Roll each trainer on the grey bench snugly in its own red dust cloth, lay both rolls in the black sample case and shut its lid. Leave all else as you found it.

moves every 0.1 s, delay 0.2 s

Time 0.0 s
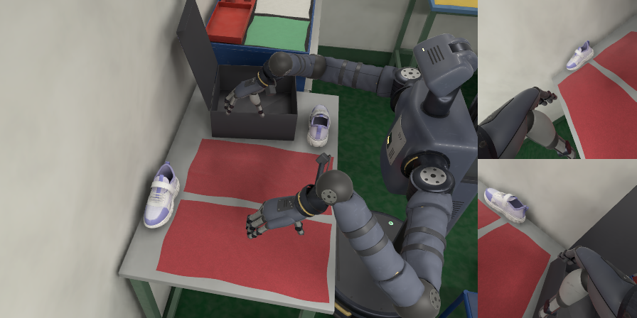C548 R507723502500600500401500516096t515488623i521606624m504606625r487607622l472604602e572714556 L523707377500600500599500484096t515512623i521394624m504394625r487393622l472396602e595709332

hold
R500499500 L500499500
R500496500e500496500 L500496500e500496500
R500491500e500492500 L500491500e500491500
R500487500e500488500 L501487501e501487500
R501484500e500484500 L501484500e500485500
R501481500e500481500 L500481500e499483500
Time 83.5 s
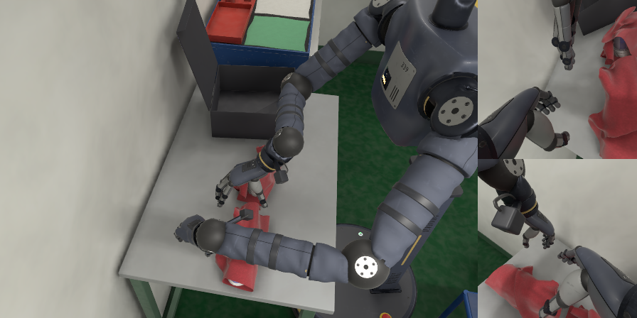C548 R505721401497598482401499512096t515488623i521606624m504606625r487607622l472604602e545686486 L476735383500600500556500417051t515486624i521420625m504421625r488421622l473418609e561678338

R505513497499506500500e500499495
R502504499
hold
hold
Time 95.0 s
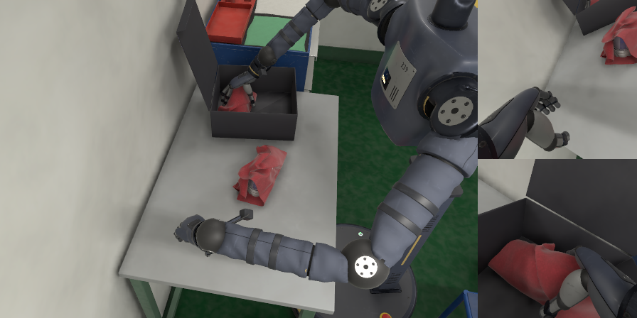C548 R502754550498598479400500507096t515490624i521604625m504603625r487603622l472602604e584653574 L476735383500600500556500417051t515486624i521420625m504421625r488421622l473418609e561678338

hold
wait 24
R500490502 L510489501500497500500
R501478504 L520477502500494500500
R501467506 L528467502500492501500e522489471
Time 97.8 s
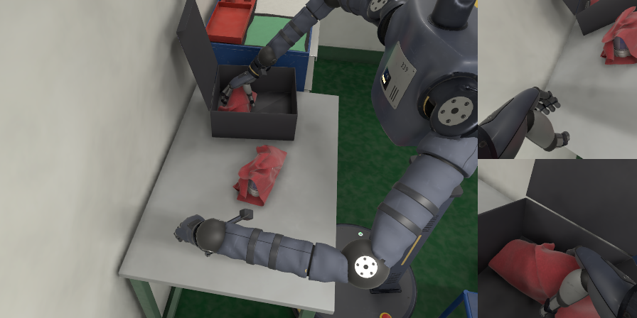C548 R502752550498598479400500507096t515491624i521603625m504603625r487603622l472602604e584652574 L477733383500600500557500418051t515486624i521420625m504421625r488421622l473418609e563678336

R502460508 L533463502500491500500
R502456508 L534461503500490500500
R502455507501499499500 L533461504500489499500
R502453503502498499500 L533461504500489499500
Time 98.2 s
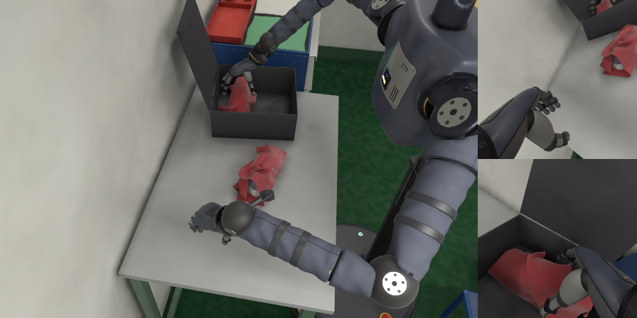C548 R502736553498598479400499507096t515491624i521603625m504603625r487603622l472602604e589641578 L490718384499600500567501426051t515486624i521420625m504421625r488421622l473418609e573673324

R503450499504497500500 L533461504501490499500
R505448494506496500500 L534461503501490499500
R506446490508496500500 L533462503500490500500
R507447489509496500500 L529466503500491500500
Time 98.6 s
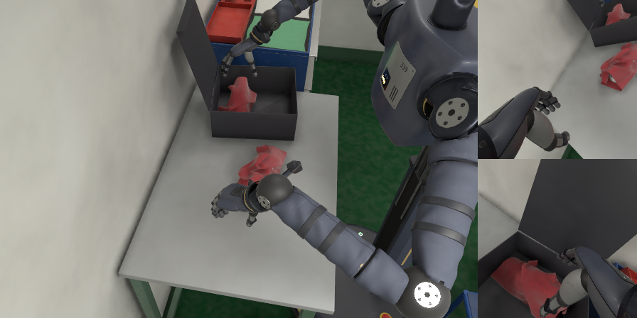C548 R504715554499599485400500503096t515491624i521603625m504603625r487603622l472602604e597631579 L504701386500600500578501438051t515486624i521420625m504421625r488421622l473418609e581666316

R507450489508496499500 L523473502500493499500
R505458491507496499500 L512485501500496499500
R503469493505496500500 L503495501
R501483496
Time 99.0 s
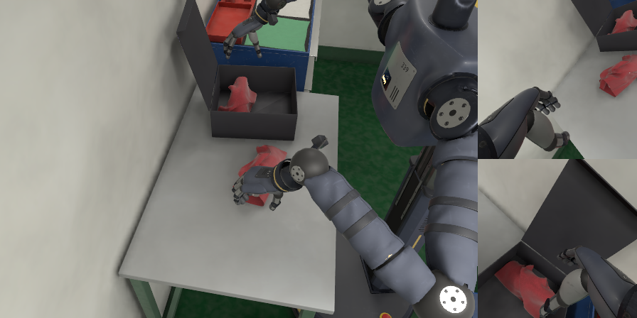C548 R507694550500600498400500497096t515491624i521603625m504603625r487603622l472602604e604626580 L514690386499600500584501446051t515486624i521420625m504421625r488421622l473418609e584661312

hold
R500500500500500499500
hold
hold
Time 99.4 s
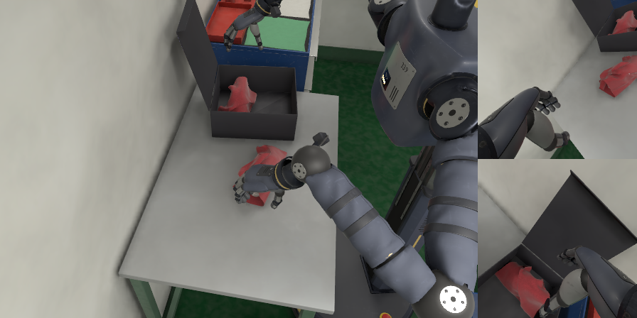C548 R507689549500600500400500495096t515491624i521603625m504603625r487603622l472602604e604625580 L514689386500600500584500446051t515486624i521420625m504421625r488421622l473418609e583661313

hold
B500500494
B500500484
B500500471
R501500502 B500500460
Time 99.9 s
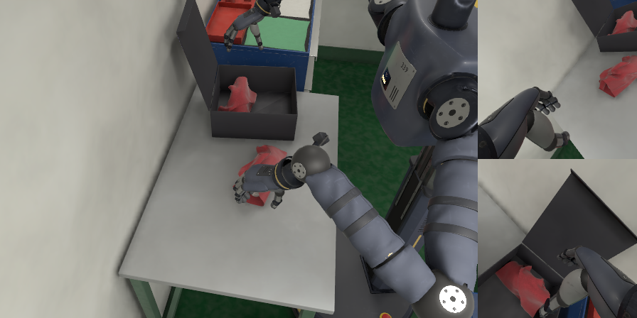C548 R508689550501600500400501496096t515491624i521603625m504603625r487603622l472602604e607625580 L514690387500600500584500445051t515486624i521420625m504421625r488421622l473418609e581661313

L500500502 B500500450
B500500441
R501500501 B500500433
B500500427
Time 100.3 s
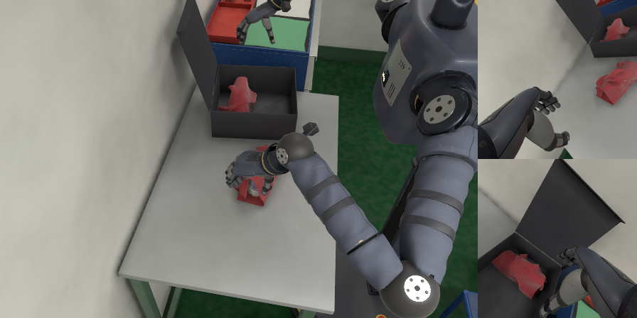C548 R523689564500600500400500509096t515491624i521603625m504603625r487603622l472602604e627625581 L508690402500600500576500435051t515486624i521420625m504421625r488421622l473418609e563661321

R502500500 B500500424
L501499501 B500500422
R501500500 B500500421
B500500422
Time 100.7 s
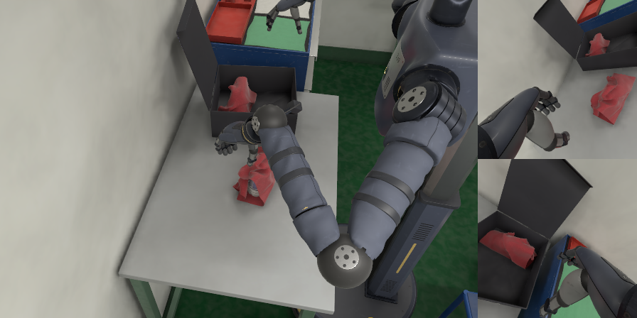C548 R552689583500600500405500531096t515491624i521603625m504603625r487603622l472602604e658625577 L502690429500600500560500420051t515486624i521420625m504421625r488421622l473418609e538661338

B500500425
B500500430
B500500437
B500500445
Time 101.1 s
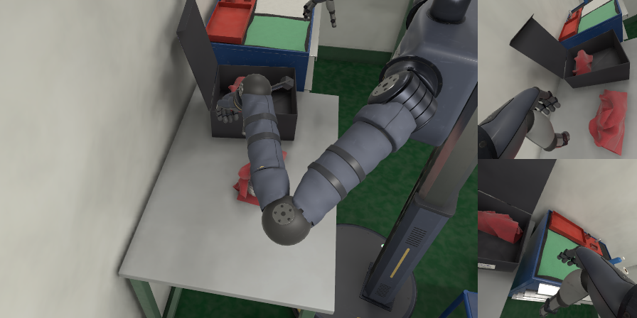C548 R587689596500600500414500551096t515491624i521603625m504603625r487603622l472602604e688624566 L502689457500600500540500409051t515486624i521420625m504421625r488421622l473418609e516661360

R499500499 B500500455
L499500499 B500500466
R498500499 B500500477
L499501498 B500500489
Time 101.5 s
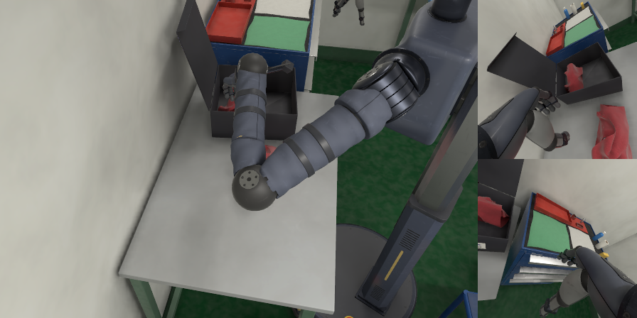C548 R611690600500600500423500564096t515491624i521603625m504603625r487603622l472602604e704625556 L506689476500600500526500403051t515486624i521420625m504421625r488421622l473418609e506661376

R498499500 L499501498
hold
hold
hold
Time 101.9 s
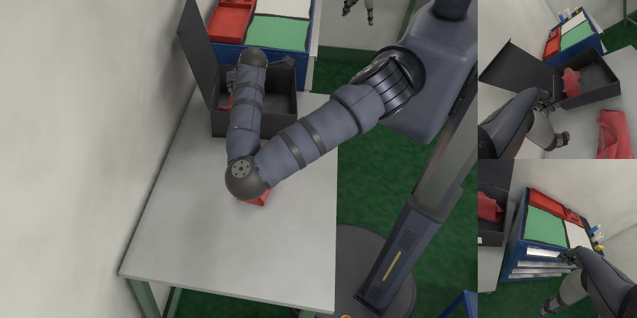C548 R615689600500600500425500566096t515491624i521603625m504603625r487603622l472602604e706625554 L507690479500600500523500403051t515486624i521420625m504421625r488421622l473418609e505661378

hold
R492505491 L497506501500496499500t500505500i500495500m500494500r500494500l500494500
R483510480 L493513502500492497500t500514500i500486500m500486500r500485500l500487498
R475515471 L490519504500489496500t500521500i500479500m500479500r500478500l500482495
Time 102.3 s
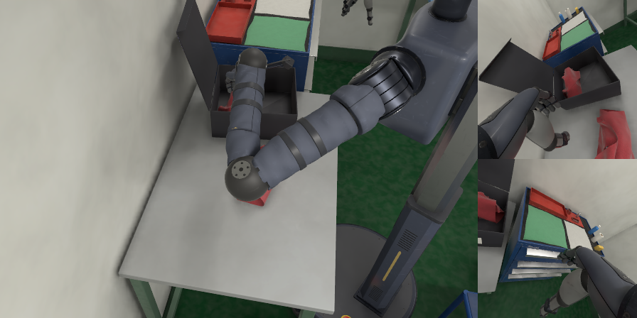C548 R614690599500600500425500566096t515491624i521603625m504603625r487603622l472602604e706625555 L507690479500600500525500403053t515487624i521419625m504419625r488419622l473416609e505662378

R471517468 L488523505500487496500t500520499i500481499m500480500r500479500l500485494
R469519466 L487526506500485495500t500513499
R469519466 L487527505500483495500i500496499l499495497
R469518465 L490527502500483495500
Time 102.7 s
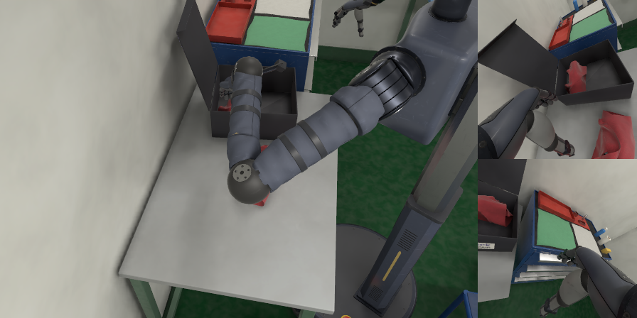C548 R602697586500600500425501566096t515491624i521603625m504603625r487603622l472602604e699632561 L502700481507600501543498410096t515511623i521396624m504395626r488394622l472397603e507667380

R470518465 L495527498500483495500i500499500
R470518465 L502527491500484495500
R470518465 L510527484500484495500l500501501
R470519465e462532509 L516527479500483495500
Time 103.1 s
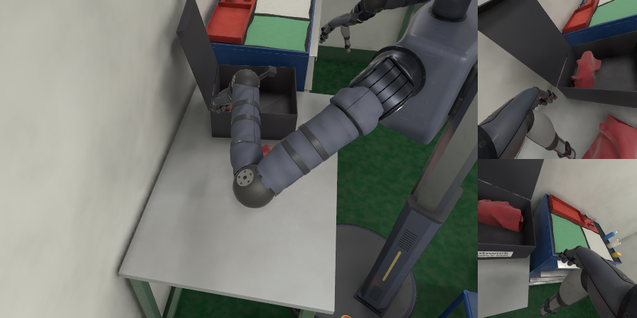C548 R589705571500600500425500566096t515491624i521603625m504603625r487603622l472602604e687645567 L500712480515599503564493423096t515512623i521394624m504394626r488393622l472395602e510672379

R471518466e461529507 L520527476500483494500l501500500
R474515471 L521526475499484494500
R479512476 L519525476499486495500
R488508486 L516521481500488496500
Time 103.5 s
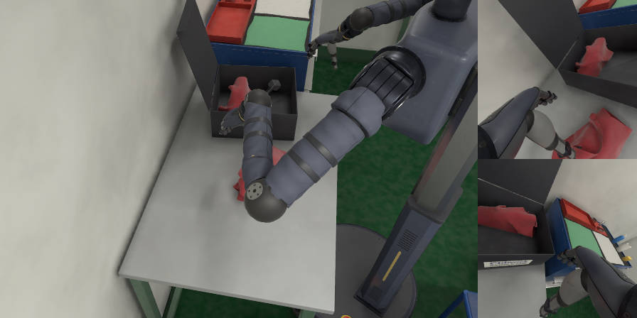C548 R576713557500600500425500566096t515491624i521603625m504603625r487603622l472602604e671657570 L508723471522597508580487441096t515512623i521394624m504394626r488393622l472396602e517674371

L513515485500491497500
L508508492
L503502498499498500500
hold
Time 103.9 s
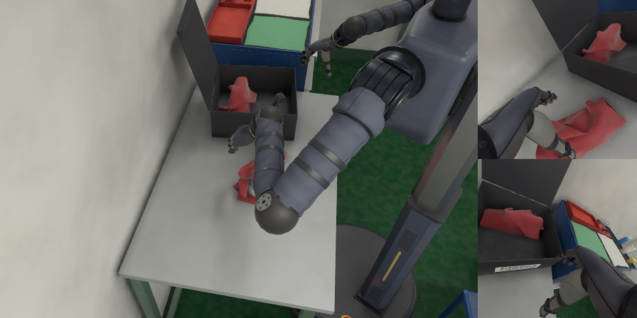C548 R573715554500600500425500566096t515491624i521603625m504603625r487603622l472602604e666661570 L513730464525596511586483452096t515512623i521394624m504394626r488393622l473396602e521675366

hold
L500500500500501499500
hold
hold
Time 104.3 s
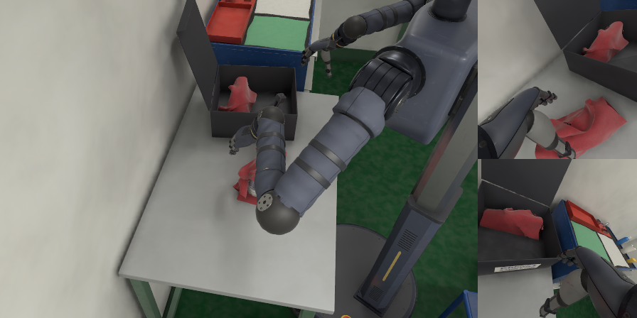C548 R573715554500600500425501566096t515491624i521603625m504603625r487603622l472602604e667661570 L514730465525596510586483453096t515512623i521394624m504394626r488393622l473396602e521675366

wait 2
Lt500501500i500498500m500499500
Lt500507497i500492496m500495497r500498499
Lt500514492i500484491m500489493r500492495l499495497
Lt502519488i500482488m500481487r500486490l498489492
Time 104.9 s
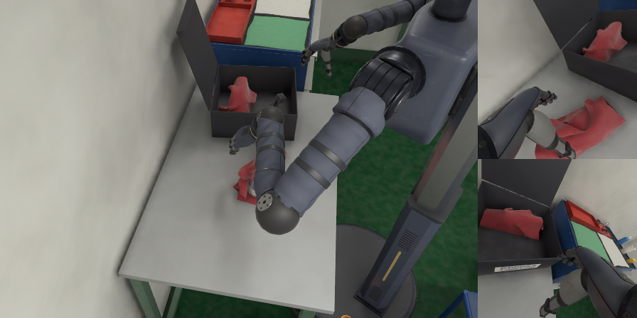C548 R573715554500600500425500566096t515491624i521603625m504603625r487603622l472602604e667661570 L514730464525596510586482453096t515513623i521394624m504394625r488393622l473396602e521675366

Lt500516487i500482486m500481487r500484489l497483485
Lt504511490i500489490m500488490r500485488l499487488
Lt501505495i500494494m500494495r500490492
Lt499501498i500498497l500496495
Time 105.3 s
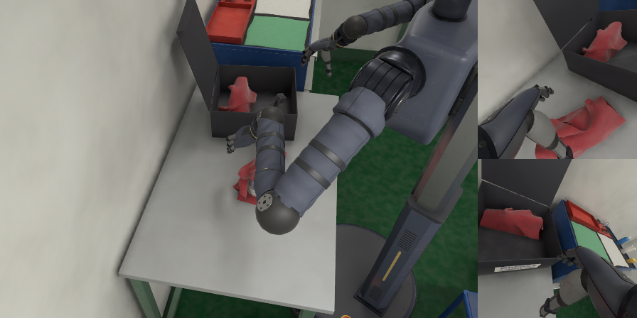C548 R573715554500600500425500566096t515491624i521603625m504603625r487603622l472602604e667661570 L514730464525596510586482453096t516534610i521374611m504373612r488377611l470383592e521675366

Ll499496495
L502507500t498493506i500510508m500509507r500509508l501505505
L506518501t499490509i500506505m500505504r500506505l500501502
L509528503t500494505i500502501m500502500r500505504l501502502
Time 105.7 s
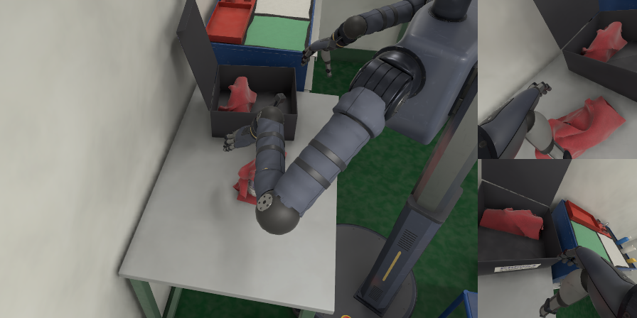C548 R573715554500600500425500566096t515491624i521603625m504603625r487603622l472602604e667661570 L514730464525596510586483453096t516536606i521371607m504370609r488370605l470378587e522676366

L511534504t500502499i500503502m500503502r500504503l500502502
L511537504t500501500m500504504r500505504e512517506
L510535504t500499501i500503503
L507529503t500496502i500504503m500504503
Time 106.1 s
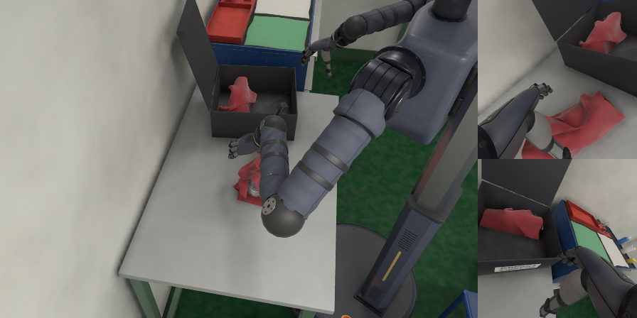C548 R573715554500600500425500566096t515491624i521603625m504603625r487603622l472602604e667661570 L517743466525596510586482453096t515530612i521378613m504376613r488378612l472383593e526683369

L505521502t500496502m500503502
L503512501t500496503i500501501m500501501
L502505500t500487506i500507503m500505502r500505503l500505504
Lt500492503i500504502m500503501r500506504
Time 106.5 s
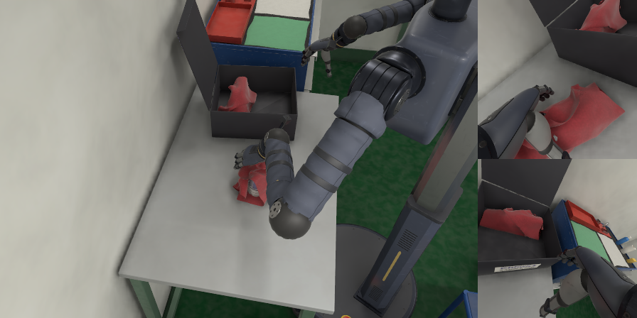C548 R573715554500600500425500566096t515491624i521603625m504603625r487603622l472602604e667661570 L520754467525596510586482452096t515526615i521382616m504381617r488381614l471384594e530687370

Lt500496501l500504503
L499502500t500506497i500496498m500498499r500496497l500496497
Lt500507497l500493494
Lt500506498i500497499m500498500l500494495
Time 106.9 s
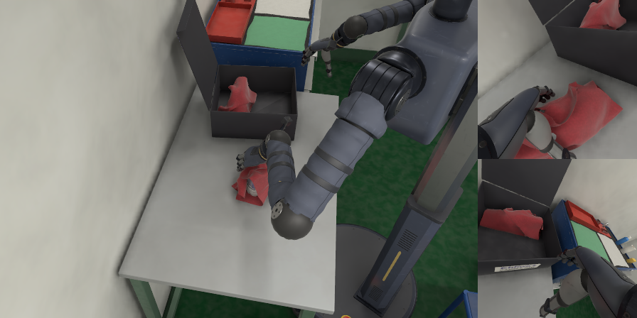C548 R573715554500600500425500566096t515491624i521603625m504603625r487603622l472602604e667661570 L521754467525596510586483453096t515520618i521386618m504384618r488386618l472392599e530687371

Lt499502500m500500501r500502501l500501501
Lt499496503i500504503m500504503r500505503l500511508
Lt500494503i500505504m500505504
Li500506503m500505503r500504503
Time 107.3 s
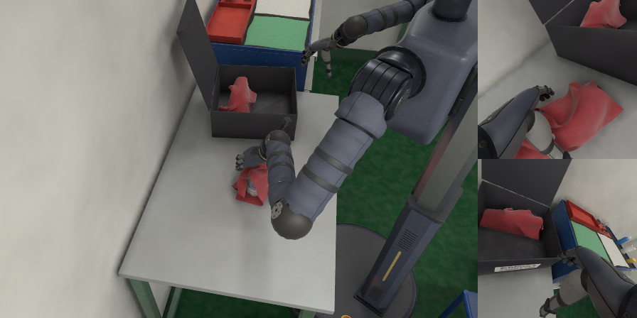C548 R573715554500600500425500566096t515491624i521603625m504603625r487603622l472602604e667661570 L521755467525596510586482453096t515526616i521382617m504382619r488383615l472388597e530687371

Lt501495502i500507504m500506503r500504503
Li500507504m500506503r500504503
Lt500497502m500505503r500505503l500502501
Lt500496503i500506503m500505502r500506502
